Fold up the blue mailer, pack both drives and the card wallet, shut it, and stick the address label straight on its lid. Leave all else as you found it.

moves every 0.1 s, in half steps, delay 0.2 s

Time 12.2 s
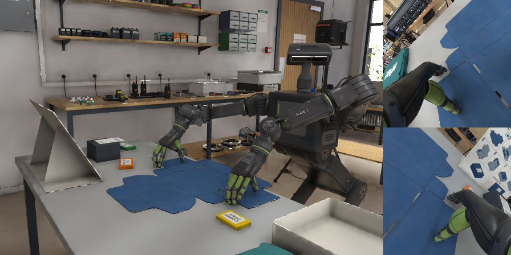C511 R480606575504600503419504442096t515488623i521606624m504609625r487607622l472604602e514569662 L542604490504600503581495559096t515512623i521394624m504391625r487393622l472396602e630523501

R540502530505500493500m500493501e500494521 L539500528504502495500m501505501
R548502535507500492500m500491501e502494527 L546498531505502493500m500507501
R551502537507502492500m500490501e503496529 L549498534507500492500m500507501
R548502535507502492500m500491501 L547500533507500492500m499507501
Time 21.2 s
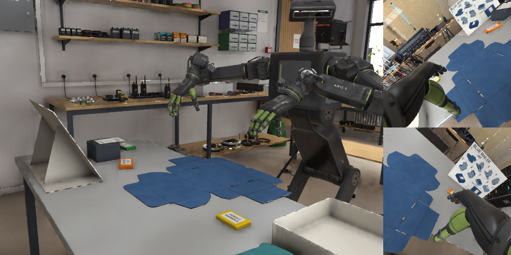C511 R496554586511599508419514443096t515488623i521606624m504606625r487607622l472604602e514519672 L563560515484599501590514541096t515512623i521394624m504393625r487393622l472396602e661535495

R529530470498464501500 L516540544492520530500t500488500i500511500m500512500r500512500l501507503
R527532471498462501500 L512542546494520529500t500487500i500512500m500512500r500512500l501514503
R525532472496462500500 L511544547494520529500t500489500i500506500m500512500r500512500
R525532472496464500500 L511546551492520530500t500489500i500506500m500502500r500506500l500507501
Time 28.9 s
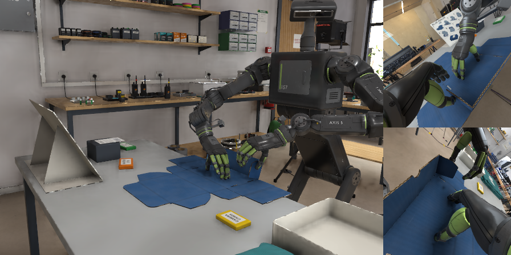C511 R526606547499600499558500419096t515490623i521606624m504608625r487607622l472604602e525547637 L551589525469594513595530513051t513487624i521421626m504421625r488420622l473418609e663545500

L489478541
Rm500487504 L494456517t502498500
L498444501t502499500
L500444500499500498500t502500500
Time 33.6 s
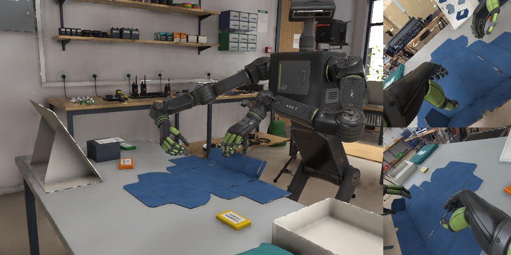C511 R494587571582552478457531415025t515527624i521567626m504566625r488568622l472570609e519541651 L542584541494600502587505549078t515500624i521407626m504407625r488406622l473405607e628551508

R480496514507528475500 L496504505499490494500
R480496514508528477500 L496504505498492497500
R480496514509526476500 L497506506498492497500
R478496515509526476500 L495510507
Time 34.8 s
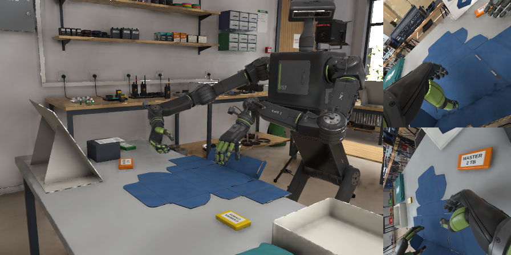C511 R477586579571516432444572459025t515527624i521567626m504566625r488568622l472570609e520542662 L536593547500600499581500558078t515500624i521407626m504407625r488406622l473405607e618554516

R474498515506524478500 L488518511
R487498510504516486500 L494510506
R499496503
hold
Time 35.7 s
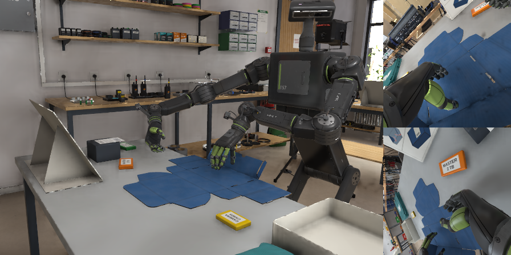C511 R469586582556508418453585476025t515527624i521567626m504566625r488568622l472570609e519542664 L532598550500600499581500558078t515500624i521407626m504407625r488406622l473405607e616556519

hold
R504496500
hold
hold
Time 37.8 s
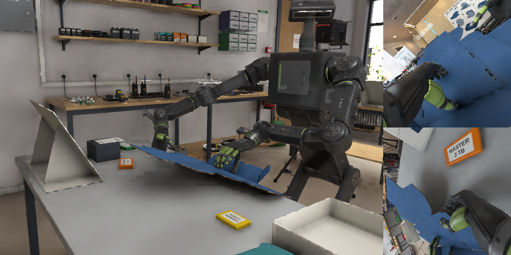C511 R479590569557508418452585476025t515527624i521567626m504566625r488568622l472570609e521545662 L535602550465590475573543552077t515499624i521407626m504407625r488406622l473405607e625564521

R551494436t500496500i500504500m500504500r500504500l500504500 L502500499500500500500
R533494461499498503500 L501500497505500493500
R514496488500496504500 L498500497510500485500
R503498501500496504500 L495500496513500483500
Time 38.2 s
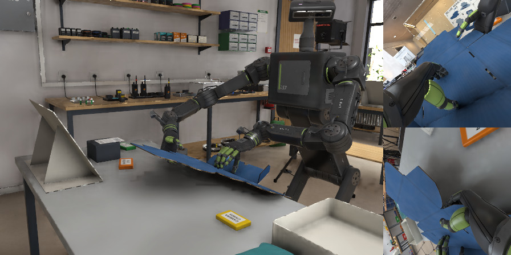C511 R490590555557509418452584476029t515525624i521569626m504568625r488570622l472572609e521546659 L535603550466591475574542552078t515499625i521407626m504407625r488406622l473405607e625564521

R503498501499494505500t500495500i500504499m500506500r500505500l500505500 L495500496513500483500
R504498502494492510500t500493500i500505499m500507499r500506500l500507500 L495502496514500480500t499500500
R506500503492490514500i500504499m500507499 L495504496516500479500e482484497
R505502504491490517500t500497500 L497506495516500479500
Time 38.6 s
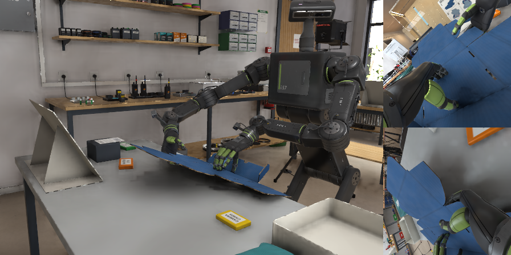C511 R490590555560510420450582473040t515521624i521577626m504574626r488574622l472576609e522546657 L534603550478596484578528556078t516500624i521407626m503407624r488406622l473405607e623563520

R506504506489490518500t500494500i500502500m500507500r500507500l500506500 L497508495517500477500
R509504508489490520500t500493500i500503500m500508500r500508500l501504500 L497514495517500474500m501498502
R513502511486488524500m500507500l501503500 L497516495517500474500i500499500m501497502
R513500511484488525500i501495500l500503500 L499520494517500474500
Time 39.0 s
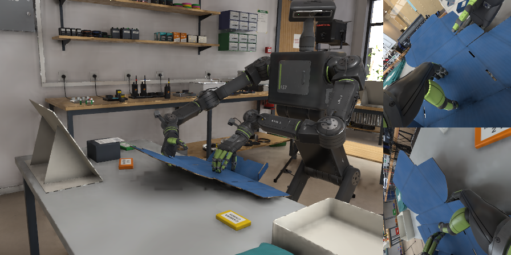C511 R491592556564513425443573463057t515514624i521588625m504584625r488581622l472583609e523549657 L533603549492600494581510558077t515500624i521408625m503408624r488406622l473405607e620559520

R513502511483488523500i501492500e510514513 L500522496518500476500
R512500509485488527500i501490501m500498500 L501520497514500480500i500498500m501495502
R511500507486486531500i501489501m500497500 L504520500509500488500m502494502
R511502507487486533500i501488501m500496500 L507524500i500496500
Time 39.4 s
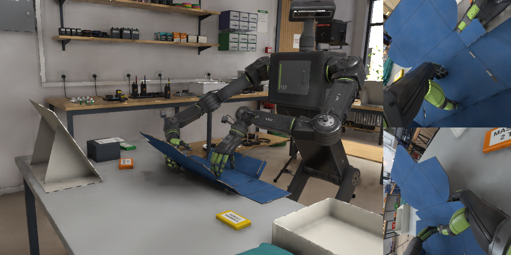C511 R494593558569516429435557450066t515510624i520591624m504589625r488585622l472587609e525552660 L532603548507600505581492559076t515500624i521409626m503410625r488406622l473405607e616557521

R511504507488486532500i501488500m500497500 Li500496499m502492501
R513504506488486532500i501488500 Li500495499
R515504505487486530500 Lm502491501
R516506507487486530500i500489500 Li500495499m502490502
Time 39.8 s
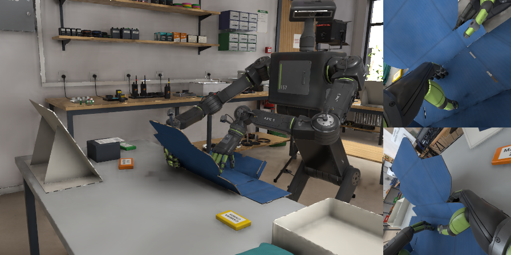C511 R496594560570527434429535439062t515510624i522587625m504585625r488585622l472587609e527555662 L532603548508600506580490559076t515500624i521409626m504410625r488406622l473405607e615557521

R516506507488484532500 Li500494499m502489502
R515506505488484532500i499490500 Lm503489502
R513508506487484530500 Li500498500m502488502
R510508506487482530500 Li500502501m502487502
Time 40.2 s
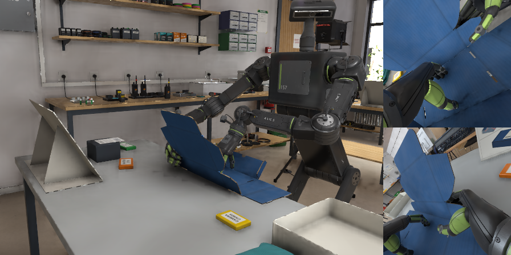C511 R497595562569538438430511429060t515510624i522584625m504585625r488585622l472587609e530558663 L532603548508600506580490559078t515500624i521404625m504410625r488406622l473405607e615557521

R509508504489480529500 Li500503501m502486502
R506508503489480529500 Li500504501m502485502
R505510501488480528500i499493499
R506510503488480528500i500494499 Li500505501m502483502
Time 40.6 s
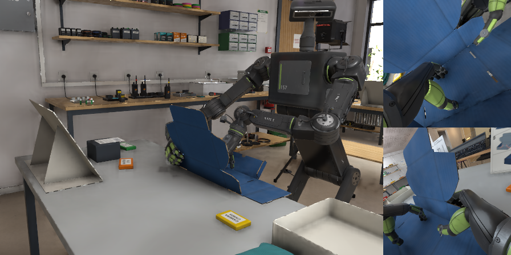C511 R498596563567547443440488421059t515510624i521582626m504585625r488585622l472587609e531560661 L532603548508600506580490559078t515500624i521403625m504410625r488406622l473405607e615557521

R506508503489482529500e497494483 Lm502483501
R506508503487482530500i500495500e496492484 Li500505500m502482501
R506508503487480530500i500495500e497496479 Lm502481501
R506510503489480529500i501496500
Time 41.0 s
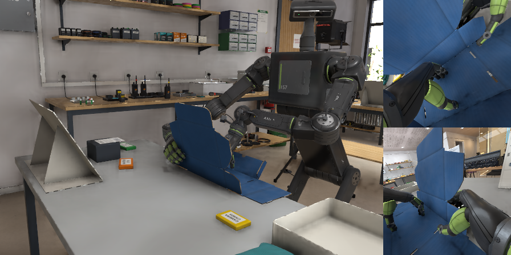C511 R498597563563556446456468416059t515510624i520582625m504585625r488585622l472587609e531560656 L532603548508600506580490559077t515500624i521406626m504410625r488406622l473405607e615556521

R506508503489480529500 Lm502480500
R506508503489480529500i501497500 Li500499500
R506512503491482528500 Li500498500m502480500
R505518501494488517500i501497501 Li500498500m502479500
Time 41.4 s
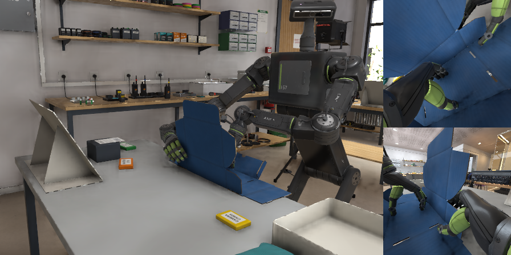C511 R498598564556564448477452416059t515510624i521582625m504585625r488585622l472587609e530559651 L532603548508600505580490559076t515500624i521409625m504409625r488406622l473405607e615557521

R505522501i501497501 Li500498500
R505524501 Li500498500
R505528501504498500500i501496500 Li500498500
R507532500t498497500i501496500 Li500498500
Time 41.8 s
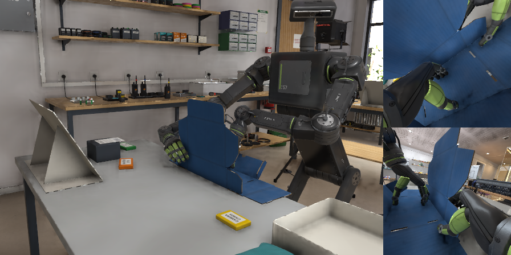C511 R497600564552567448487445417058t516511624i521584626m504585625r488585622l472587609e530558647 L532603549508600506580490559077t515500624i521408625m504408625r488406622l473405607e615557521

R509536499t496494501
R509534499t494492501
R511530498t491488501
Rt489485500
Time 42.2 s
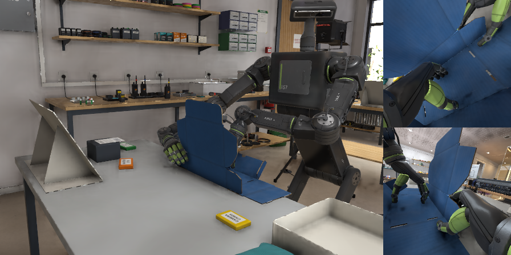C511 R497602565553568448487446417052t522518624i521585626m504585625r488585622l472587609e530556644 L533603549508600505580490559078t515500624i521406625m504407625r488406622l473405607e615557521

Rt487484500i500494499 Lm501481500
Rt486482499 L503516498
R511520498t484481499 L507480492
R512514500t483480499 L511442482t500495500i500506500m501498502r500506500l500505502e498470473
Rt482480498i501495500 L523420468t500488500i500512500m499510500r500512500l500511502
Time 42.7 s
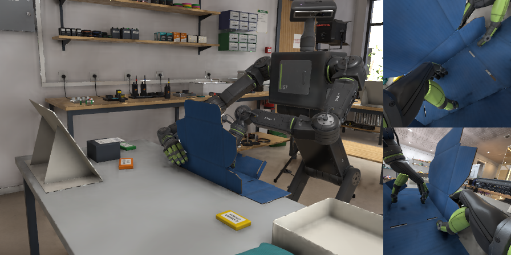C511 R497602565553568449487446417052t522517624i521585625m504585625r488585622l472587609e529556643 L533603549508599506580490559079t515500624i521406625m504405625r488406622l473405607e615557521

R512516505t481480498 L541422458503502498500i500512500m499513500r500512500l500511502
Rt480480497i501498500 L556436445504502500500t500489500i500512500m499509499r500512500l500512500
Rt479480496 L562448435504500502500t500490500i500505500m500511500r500505500l500504500
Rt479480496i502500500 L562458427507498505500t500497500i500505500m500511500r500505500l500503500
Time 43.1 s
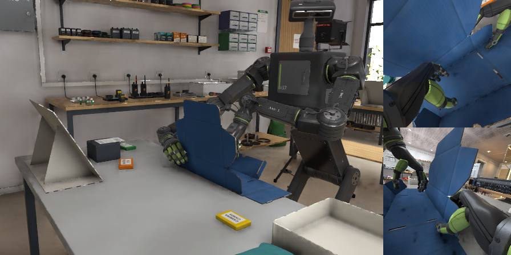C511 R497601564553568449487447416055t520513624i520581625m504585625r488585622l472587609e530557645 L538589543511599508580487558066t515491625i521416625m504403626r488416622l473416610e618551513

Rt486485498i501497500r500496500l500496500 L559466422511498507500t500498500i500504500m500512500r500503500l500502500
Rt494501500i501495500m500498500r500492500l500492500 L552476415515498510500t500498500m500512500e603476459
Rt497512499i500490499m500495499 L544486412518498515500t500495499i500503499m500500499e604474468
Rt497518497i500487498m500493499 L530498416523498519500t501480496i500510498m500502499
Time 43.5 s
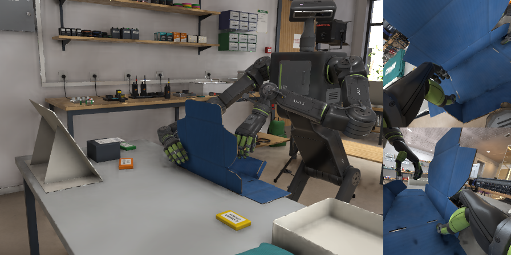C511 R497601564553567449487447416056t519511625i520580625m504585625r488584622l472586609e530557646 L551579527506599514580487558049t515484625i521424625m504416626r488424622l473422609e636546502

Rt496508499i500490499m500497500 L517506421526496522500t501494499i500503499m500503499
Rt497503499i501490499m500493500r500492500l500492500 L504512431527496524500t501486497i500507499m500509499
Rt497491502i501508502m500503501r500508500l500508500 L492514442527496524500t499510502i500494501m500504500
Rt497489501i501509501 L483516450527496524500t499510502m500501501
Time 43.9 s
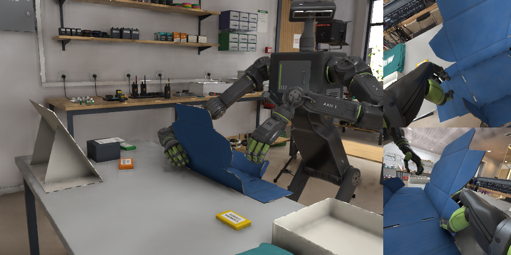C511 R498603564553568449487447416032t518528622i520571624m504579624r488577622l472579609e530558645 L557579509493595530581488557029t516470622i521432624m504422625r488425622l473423609e656543498

Rt497488502i500510501m500506501 L475516457525496523500
Rt497486502i500506500m500503500 L469516462525494523500
Ri500504500 L465514467527494524500t500495500i500504500m500505500r500505500l500504500
Rt496485502m500501500 L463514475525496523500
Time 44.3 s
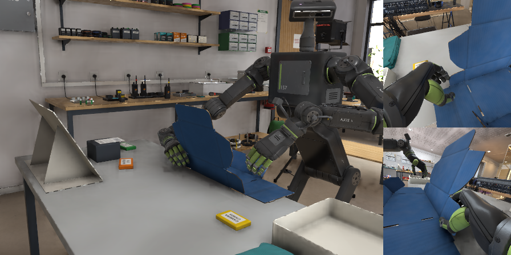C511 R498603564553568449488447416038t519527623i521578625m504581625r488584622l472587609e530558645 L553582498477584549582490557038t515479624i521426625m504426625r488425622l473423609e660545499

Ri500503500m500501500 L463516487521496520500m500505500r500505500l500504500
L467526510t501500500m500501500r500504500l500504500
Rt496486501 L472536532504498502500t501491498i500504499m500503499
L476540542t500499500i500502500m500502500
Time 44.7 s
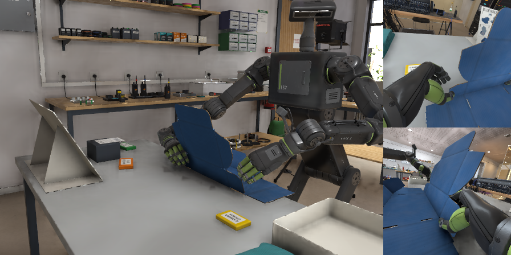C511 R498603564553567449487447416042t519525623i520582625m504583625r488585622l472587609e530558645 L544586492462568563582492557029t515475624i521430625m504430625r488430622l473427609e654552503

Ri501501500 L479538540t500492498i500503499m500503499
L487522526t499503501i500500501m500500501
hold
Lm500499500
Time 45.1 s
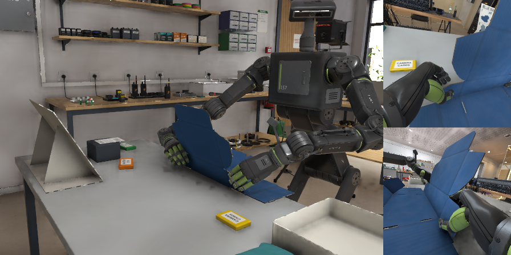C511 R498603564553567449488446416044t519524623i520583626m504584625r488585622l472587609e530558645 L539594500461567564581492558023t515471624i521433625m504433625r488432622l472430609e650557506

Lt500496500i500504500m500506499r500505500l500505500
Li500505500m500506500
Li500505500r500506500l500505500
Lt500496500i500505500m500505500r500506500l500506500
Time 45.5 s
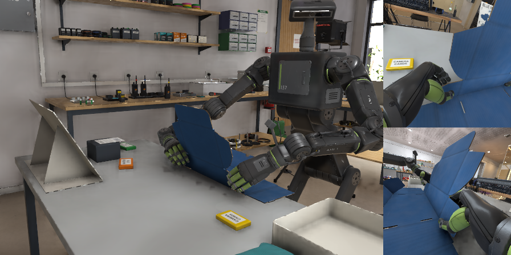C511 R498603564553567449487447416044t519524623i521583626m504584625r488585622l472587609e530558645 L538595501461567563581492558023t515472624i521433625m504434625r488433622l472431609e649557507

Li500505500m500505500r500506500l500506500
Lt500497500i500505500m500505500r500506500l500506500
Lt500496500i500505500m500505500r500506500l500506500
Lt500496500i500506500m500505500r500506500l500506500
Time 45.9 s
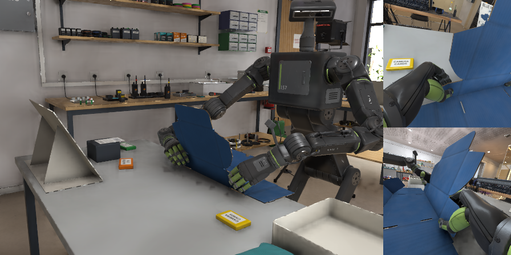C511 R498603564553567449487447416044t519524623i521583626m504584625r488585622l472587609e530558645 L538595501461567563581492558010t515466624i521440626m504441625r488441622l472439609e649557507

Lt500496500i500506500m500506500l500505500
Lt500496500i500505500
Lt501493498i500506498m500502499r500504500l501505500
L499498503t503476489i499514493m501505496
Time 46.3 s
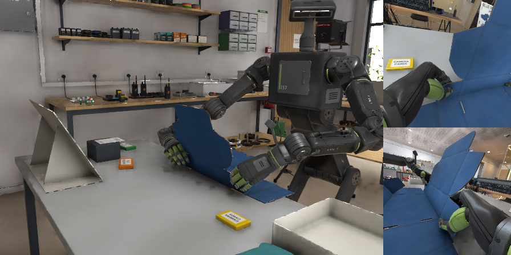C511 R498603564553567449488447416044t519524623i521583626m504584625r488585622l472587609e530558645 L538595501461567563581492558001t515463624i521446626m504447626r488448622l472446610e649557507

Lt505463479i498521489m501509494
Lt506460476i498523487m501510494r501507496
Lt505462477i497525487m500512494r502509496
Lr502508496
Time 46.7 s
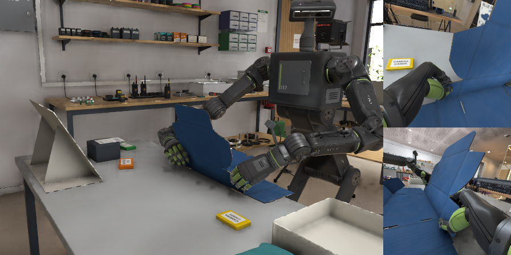C511 R498603564553567449487447416045t519524623i521583626m504584625r488585622l472587609e530558645 L538595501461567563581492558000t516459623i522447626m505449625r487451623l473451610e649557507

Li498526487
Lr501506497
hold
hold
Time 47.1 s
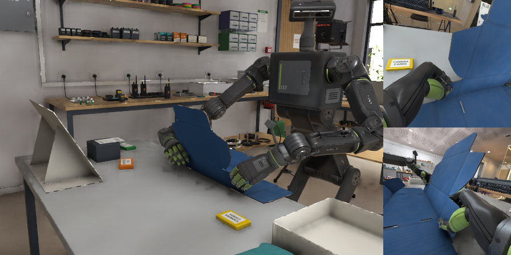C511 R498603564553567449487447416045t520524623i521583626m504584625r488585622l472587609e530558645 L538595501461567563581492558000t516459623i521446626m502450625r488453622l473451610e649557507

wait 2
L503498501500498500500
L508498507499484498500
L512498514495472496500
L514498517495466496500t503462477i498526486
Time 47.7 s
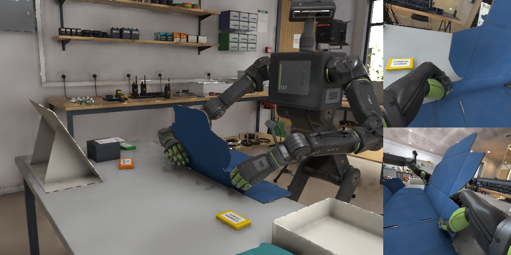C511 R498603564553567449487447416045t520524623i521583626m504584625r488585622l472587609e530558645 L538595501460567563580492560000t516459623i521447626m502450625r487453622l473451610e650557507

L513500518497464495500
L511502519497464495500e516526523
L509502520497464495500
L509504520496464493500
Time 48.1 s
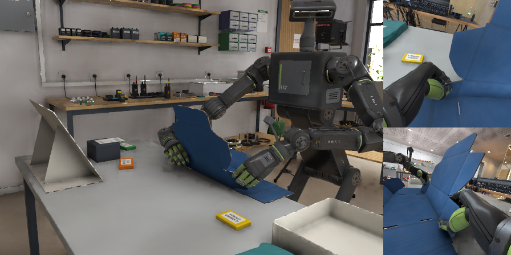C511 R498603564553567449487447416045t520523623i521583626m504584625r488585622l472587609e530558645 L540594503447570548562493578000t516459623i521447626m502450625r487453622l473451610e657559508

L507504521497464490500
L505506520498464489500
L502508520498464489500
L503508521497464488500
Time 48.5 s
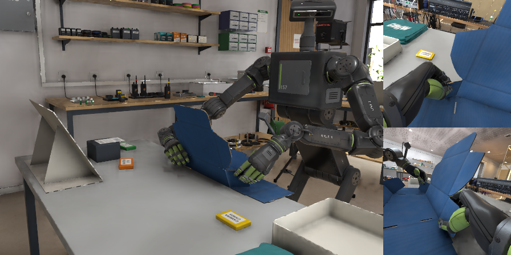C511 R498603564553567449488446416045t520523623i521583626m504584625r488585622l472587609e530557645 L542593505440574530538494592000t516459623i521447626m502450624r487453622l473451610e657566515

L503508521497464488500
L500510521497464488500e454522536
L499512519499464487500e445518534
L498512520501464486500e440514537
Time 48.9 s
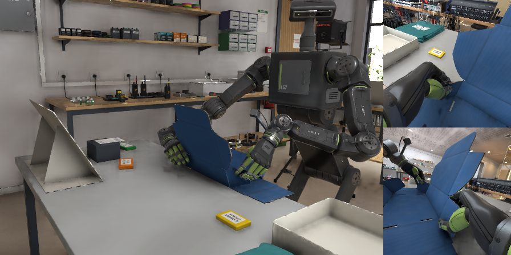C511 R498603564553567449488446416045t520523623i521583626m504584625r488585622l472587609e530557645 L542593508440579511513496599000t516460624i521448626m502450625r487452622l473451610e650573523

L498512520502464483500t502461477i498524487m503511494r502509496
L497514518502464483500
L497514518503466485500t501470485i498518491m503509495r502507496
L498514517503478489500t500489496i499506498m501503499r501503499
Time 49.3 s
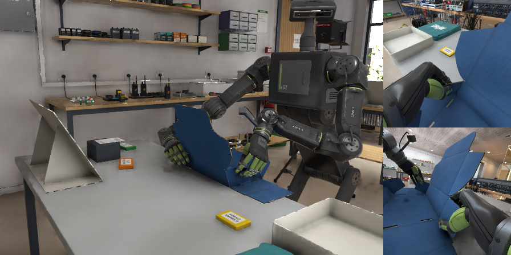C511 R498603564553567449488446417045t519523623i521583626m504584625r488585622l472587609e530557645 L542592511446584495486497599000t515460624i521448625m501450625r486451623l473451610e638575530

L502514515t500501500i499498500m500499500r500499500l500499500
L503514514t500502500i499496500m499497500r500497500l500496500
L503512514502500496500t500504500i500495500m499495500r500496499l500495500
Lt500512500i500486500m499486500r500485499l500487500
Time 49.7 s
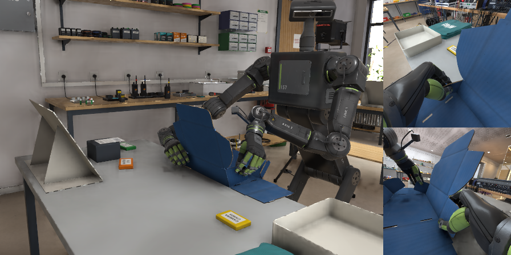C511 R498603564553567449488446417046t520523623i521583626m504584625r488585622l472587609e530557645 L542593514452587488473498596000t515462624i521447626m502448625r486450623l473450610e631576535

Rt495488501 Lt500510500i500487499m502486500r501489499l500484500
L502498503t500506500m502490500r501490499l500488500
Lt500501500i500499500m503498500r501495499
Lr501496499
